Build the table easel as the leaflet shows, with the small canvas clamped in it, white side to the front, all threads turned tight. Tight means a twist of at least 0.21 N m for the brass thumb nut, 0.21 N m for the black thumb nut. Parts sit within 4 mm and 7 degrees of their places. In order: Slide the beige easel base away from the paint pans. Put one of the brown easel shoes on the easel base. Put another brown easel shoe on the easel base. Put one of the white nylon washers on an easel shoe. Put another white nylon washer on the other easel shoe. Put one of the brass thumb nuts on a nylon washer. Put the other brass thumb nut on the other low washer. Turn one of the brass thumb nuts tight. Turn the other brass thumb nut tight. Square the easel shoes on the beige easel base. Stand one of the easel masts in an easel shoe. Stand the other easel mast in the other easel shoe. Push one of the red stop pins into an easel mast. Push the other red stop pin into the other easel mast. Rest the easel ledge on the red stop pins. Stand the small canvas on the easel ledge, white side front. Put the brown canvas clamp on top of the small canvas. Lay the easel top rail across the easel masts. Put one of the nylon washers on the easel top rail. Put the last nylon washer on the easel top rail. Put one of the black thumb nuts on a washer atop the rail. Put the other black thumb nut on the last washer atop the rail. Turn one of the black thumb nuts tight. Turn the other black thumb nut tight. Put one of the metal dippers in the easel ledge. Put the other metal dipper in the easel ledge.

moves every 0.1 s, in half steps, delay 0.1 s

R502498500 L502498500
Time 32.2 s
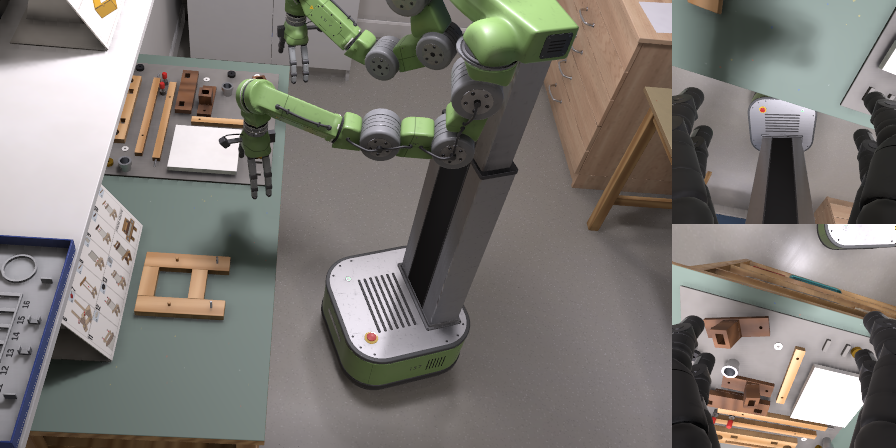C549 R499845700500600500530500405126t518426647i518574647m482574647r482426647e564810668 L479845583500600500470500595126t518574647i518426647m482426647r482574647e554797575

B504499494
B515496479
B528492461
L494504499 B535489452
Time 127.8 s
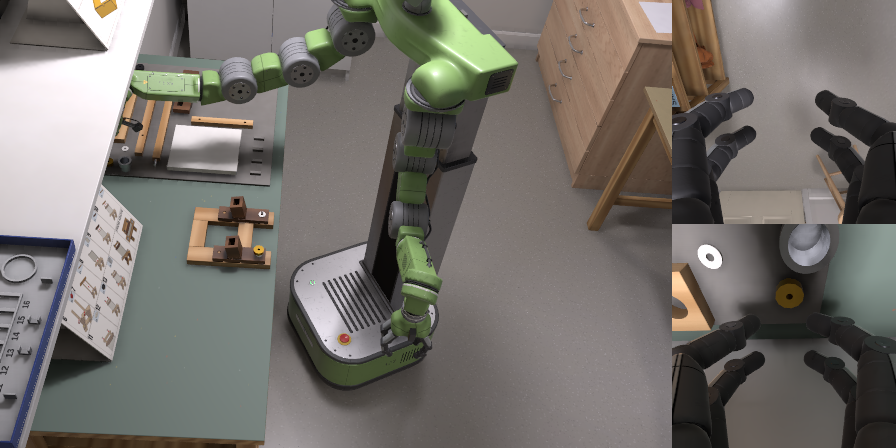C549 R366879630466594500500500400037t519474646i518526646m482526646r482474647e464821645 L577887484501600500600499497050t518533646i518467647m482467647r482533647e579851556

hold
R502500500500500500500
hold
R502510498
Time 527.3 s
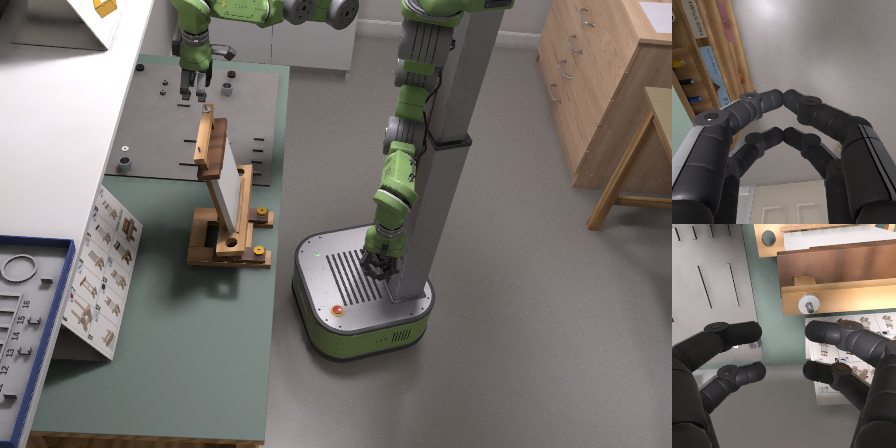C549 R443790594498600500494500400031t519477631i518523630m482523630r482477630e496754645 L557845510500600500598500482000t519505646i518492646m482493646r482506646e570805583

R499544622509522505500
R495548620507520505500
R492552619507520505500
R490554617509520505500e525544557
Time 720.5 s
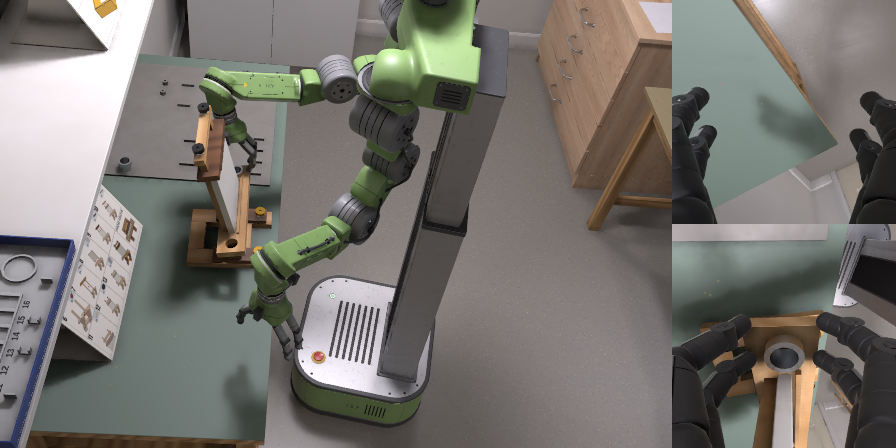C549 R465858602518598490598482503053t518466647i518535647m482534647r482466646e529800628 L495859473500600500579500438124t519571646i518430647m482430647r482570647e540823530

R496464501
R496468501
R498478502
hold
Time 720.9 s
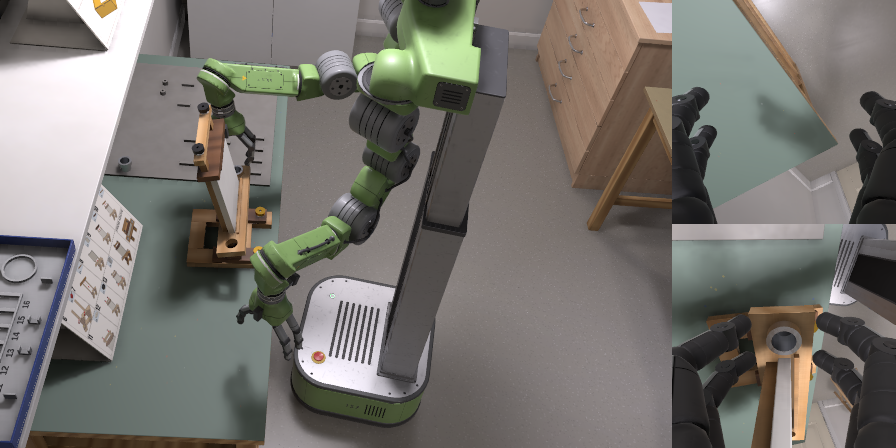C549 R464851602518598490598482503053t518466647i518535647m482534647r482466646e527796628 L495859473500600500579500438124t519571646i518430647m482430647r482570647e540823530

hold
hold
R501486518504512499500t500501500i500498500m500498500r500501500
R498472539508530501500t500506499i500490498m500491499r500509499
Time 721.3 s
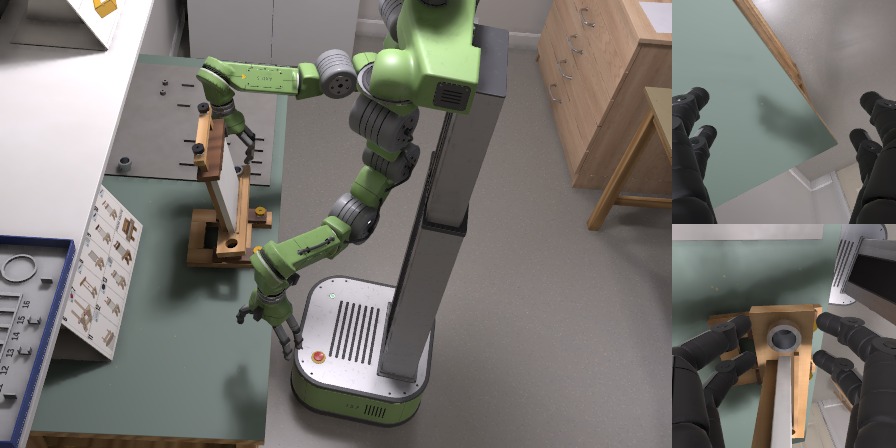C549 R464851602518598490598482502053t518466647i518535647m482534647r482466646e527796628 L495859473500600500579500438124t519571646i518430647m482430647r482570647e540823530

R493474574512550502500t500502500i500498500m500498500r500502500
R492484603514562502500t500505499i500493499m500493499r500507499
R489494621514568502500t500500501i500502501m500502501r500498501
R486502628515568504500e502508536
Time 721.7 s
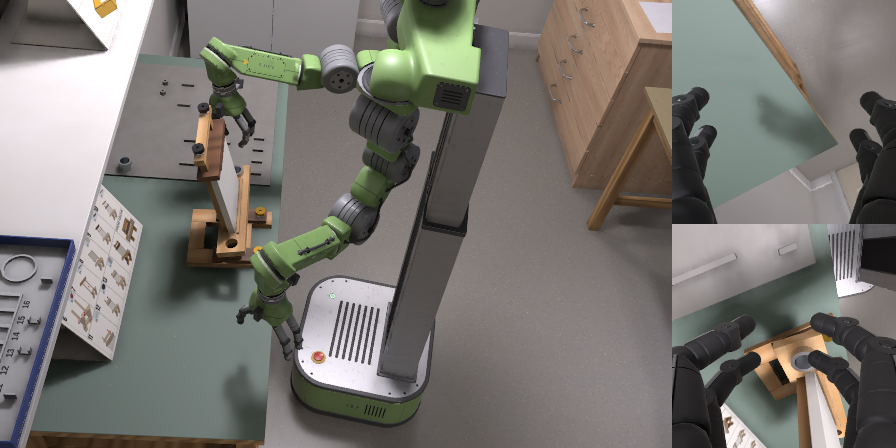C549 R462846619514599493592485464043t518470646i518529646m482529646r482471646e529795632 L495859472500600500579500438124t519571646i518430647m482430647r482570647e540823530

R486510630515568504500e500510536
R488514627515566504500m500501500r500499500
R486516628513564504500
R486518628511562506500
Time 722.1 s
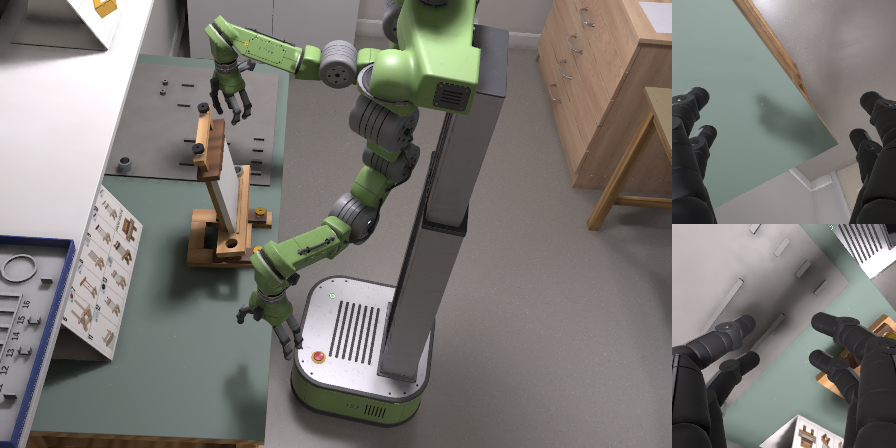C549 R458848646509600497564492423045t518469647i518531647m482531647r482469647e529797640 L495859473500600500579500438124t519571646i518430647m482430647r482570647e540823530

R486520630511562506500
R486522628509562507500
R486524628509562509500
R485528626509562509500
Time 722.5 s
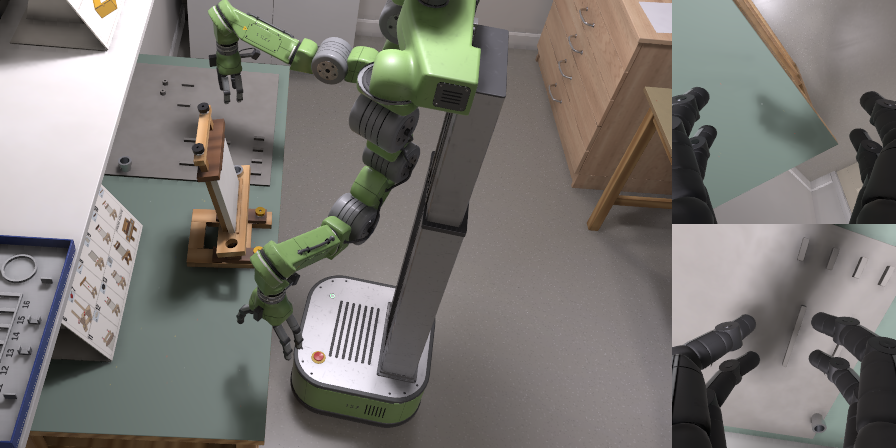C549 R455853673504600500523499403045t518469647i518531647m482530647r482469647e525802649 L495859473500600500579500438124t519571646i518430647m482430647r482570647e540823530

R485530626507564509500
R485532626506564509500
R487534624506564511500e478500556
R487538622506564513500
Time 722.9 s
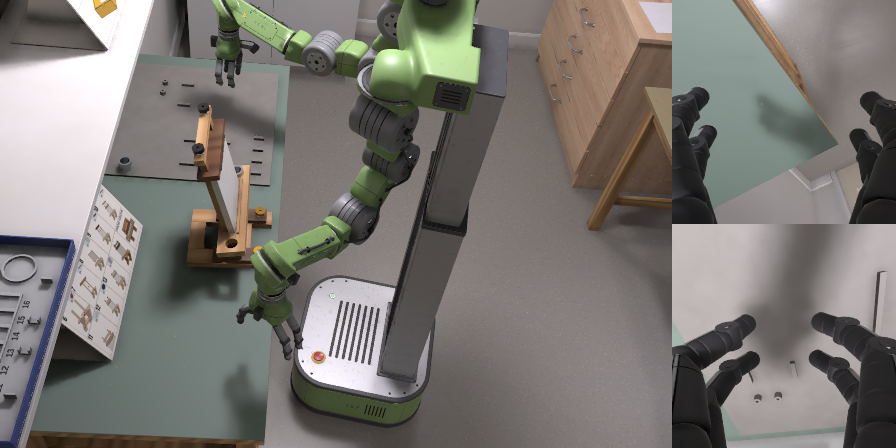C549 R451860700500600503477503403045t518469647i518531647m482530647r482469647e520805660 L495859473500600500579500438124t519571646i518430647m482430647r482570647e540823530

R486546618506568513500
R487548607504568514500
R490548580504554512500
R494544550504538510500
